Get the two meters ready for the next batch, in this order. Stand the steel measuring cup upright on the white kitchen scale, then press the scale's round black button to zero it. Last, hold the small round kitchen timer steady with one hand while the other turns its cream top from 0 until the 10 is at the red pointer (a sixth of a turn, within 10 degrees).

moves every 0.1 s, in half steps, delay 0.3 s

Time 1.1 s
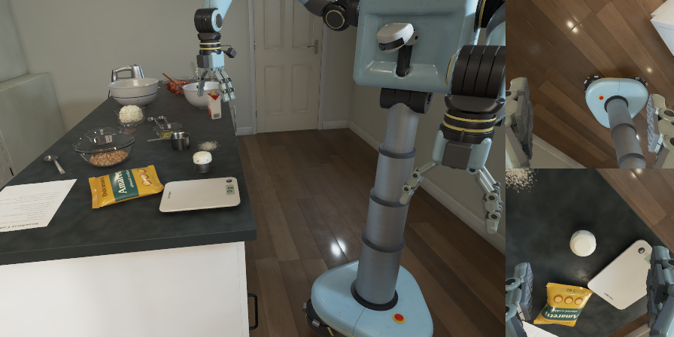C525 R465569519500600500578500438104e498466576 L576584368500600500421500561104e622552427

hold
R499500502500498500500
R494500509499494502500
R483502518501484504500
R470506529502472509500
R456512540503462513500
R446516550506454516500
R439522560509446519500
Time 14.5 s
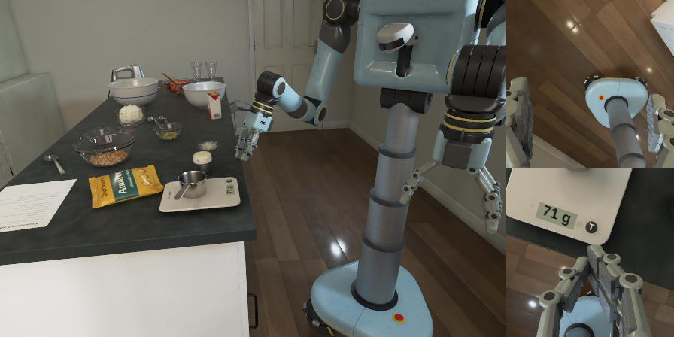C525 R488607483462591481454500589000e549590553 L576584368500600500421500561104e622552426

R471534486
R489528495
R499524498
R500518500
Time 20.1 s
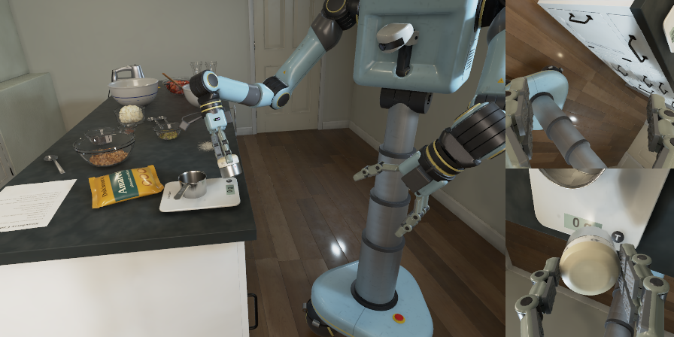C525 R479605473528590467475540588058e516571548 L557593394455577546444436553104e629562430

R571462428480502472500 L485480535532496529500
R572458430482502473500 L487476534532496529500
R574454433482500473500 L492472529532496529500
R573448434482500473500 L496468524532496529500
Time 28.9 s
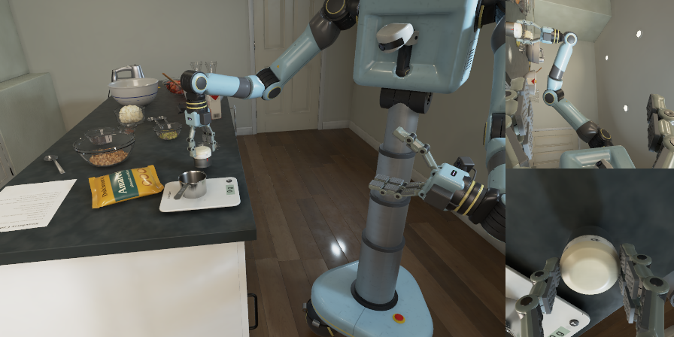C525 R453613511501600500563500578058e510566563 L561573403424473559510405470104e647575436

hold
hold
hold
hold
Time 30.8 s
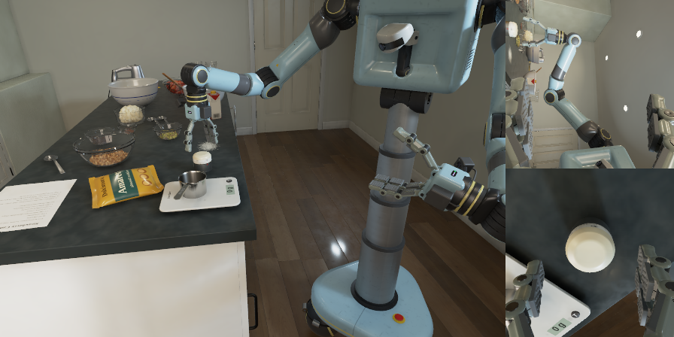C525 R453604510499600500563501578088e509565564 L561573403424473559510405470104e647575436

hold
hold
hold
hold
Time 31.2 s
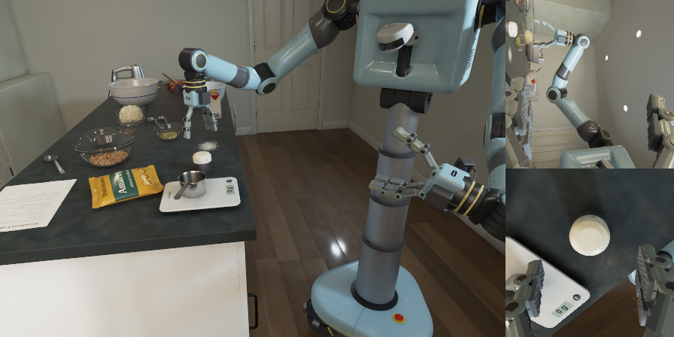C525 R453595510500600500563500578088e506562564 L561573403424473559510405470104e647575436

hold
hold
hold
hold
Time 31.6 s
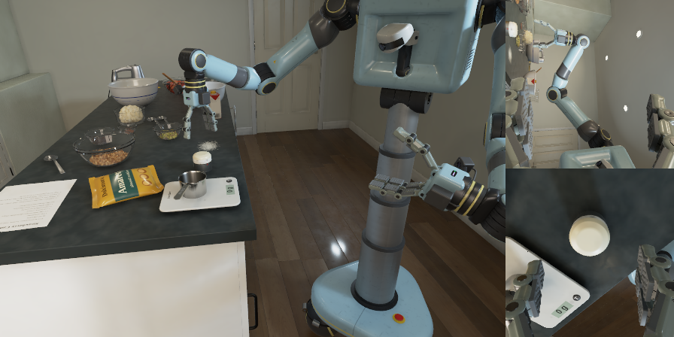C525 R453596510500600500563500578088e506562564 L561573403424473559510405470104e647575436

hold
hold
hold
hold
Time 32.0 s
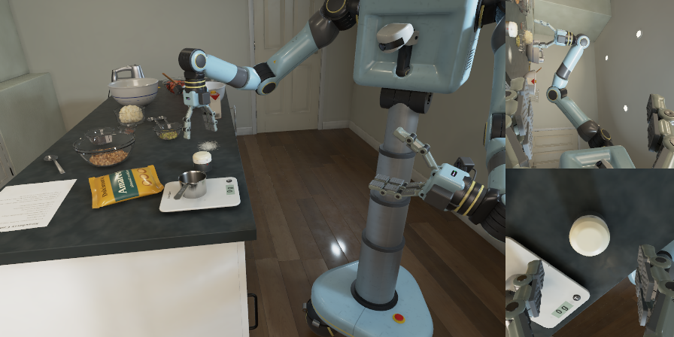C525 R453596510500600500563500578088e506562564 L561573403424473559510405470104e647575436

done
